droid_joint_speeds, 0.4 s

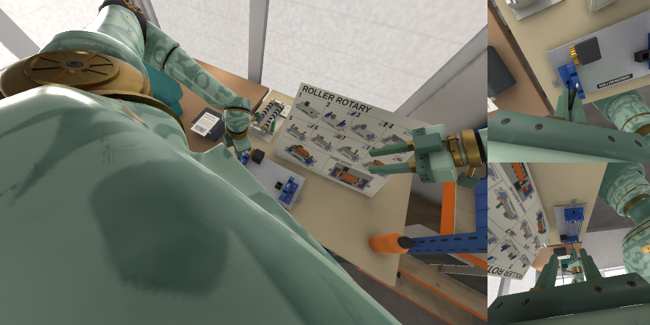R joints 63 18 -59 77 -117 107 78, 447 -2 288, -33 57 -75, -87 -50 0, 41. L joints 74 72 -117 125 -143 71 30, 268 324 108, -1 0 -100, -26 -97 0, 4. Torso joints 495. Base. Head 50 62. Camera 66 50 664, 30 36 -88, 77 -64 0

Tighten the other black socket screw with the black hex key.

[0.00, 0.00, 0.00, 0.00, 0.00, 0.00, 0.00, 0.63, -0.27, 0.06, 0.31, 0.00, -0.01, 0.07, 1.98, 1.00, -0.001, 0.000, 0.000, 0.000, 0.00, 0.00]
